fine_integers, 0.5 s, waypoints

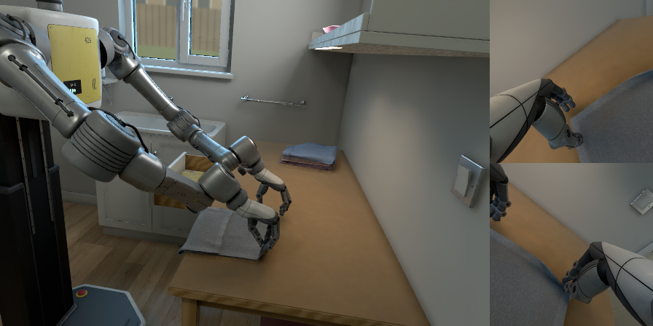R 721 -99 846, 18 1 -98, 98 4 18, 0, tips 17 40 133, 25 50 134, 4 49 134, -12 51 131. L 723 129 838, 4 0 -100, -100 -4 -4, 54, tips 13 -16 134, 25 -86 136, 7 -86 136, -12 -86 131. Base. Camera 735 -912 1363, -11 94 -33, 99 14 8
72076,-9904,84590,20852,21708,1979,0,1699,4030,13270,2469,5013,13437,395,4896,13447,-1171,5072,13129,72273,12868,83785,-22489,21592,-408,5404,1279,-1551,13444,2486,-8584,13577,667,-8566,13574,-1153,-8615,13120,0,0,0

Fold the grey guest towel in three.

72079,-9903,84593,20850,21709,1985,0,1974,6877,11973,1972,3420,12633,578,4128,12969,-1169,5179,13139,72530,12849,83629,-22629,21748,-14,5316,1277,-1597,13468,2464,-8548,13575,687,-8531,13574,-1148,-8590,13098,11,8,1
